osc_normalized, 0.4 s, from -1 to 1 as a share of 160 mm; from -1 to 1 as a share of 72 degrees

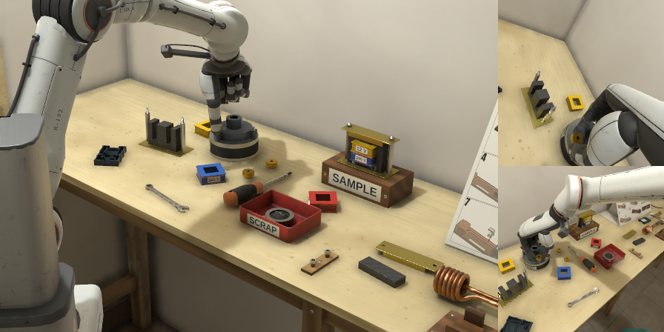R 639 -337 88, 1 -1 -100, 100 -7 1, 12, tips 21 43 176, 22 89 178, 9 64 89, -14 60 80, -31 59 72. Base. Camera -1066 -262 799, 90 -8 -43, -8 -100 1

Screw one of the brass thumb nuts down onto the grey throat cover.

[0.005, -0.002, 0.005, -0.008, 0.003, 0.431, 0.76, -0.001, -0.018, 0.000, -0.005, 0.024, 0.000, 0.000, -0.022, 0.043, 0.003, -0.019, 0.056, -0.005, -0.008, 0.022, 0.000, 0.000, 0.000]
